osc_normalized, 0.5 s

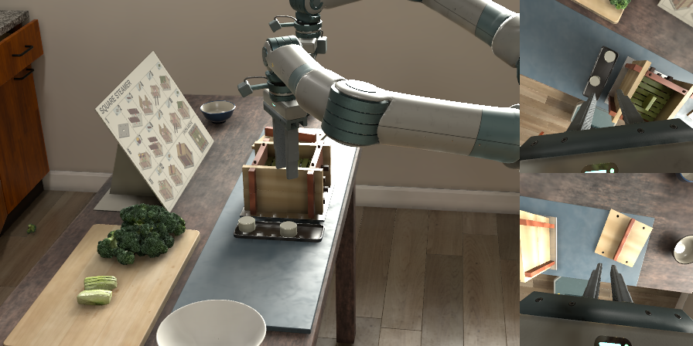R 644 -287 164, 0 0 -100, 0 -100 0, 20. L 632 124 158, 0 0 -100, 55 -83 0, 49. Base. Camera 303 1793 976, 20 -88 -44, -98 -20 -5

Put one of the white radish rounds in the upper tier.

[-0.001, 0.003, 0.002, 0.000, 0.000, 0.000, 0.69, -0.033, 0.182, -0.436, -0.005, -0.002, 0.207, 0.23, 0.000, 0.000, 0.000]
